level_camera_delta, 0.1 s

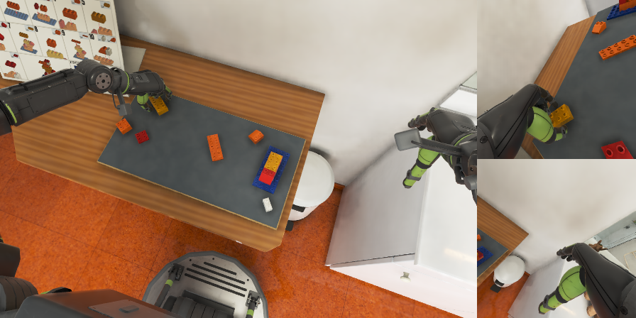R 309 499 207, 0 100 0, 32 0 95, 96, tips 15 -12 123, 21 106 124, 4 106 125, -13 107 122, -28 104 102. L -240 781 481, 0 100 1, -84 1 -55, 26, tips 15 -18 124, 15 -76 125, 6 -43 74, -10 -40 66, -21 -39 60. Base. Camera 1563, 0 93 36, 100 0 0

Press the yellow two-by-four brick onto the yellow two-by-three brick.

R500500500500500500500 L499501500500500500494t500496500i501505500m500500500r500500500l501500499 B500500500
